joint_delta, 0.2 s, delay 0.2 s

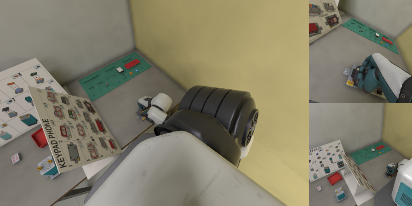R joints -31 13 129 6 -60 29, 295 -254 28, 5 21 -98, 97 -26 -1, 0, tips 17 35 106, 19 54 108, 7 44 66, -10 41 60, -21 40 54. Torso joints 448. Base. Head -50 60. Camera 32 -55 684, 32 -38 -87, -76 -64 0

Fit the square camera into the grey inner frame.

R500502486502514499501t501503499i501496498m500500500r500500500l500500500 B500500500 E500500
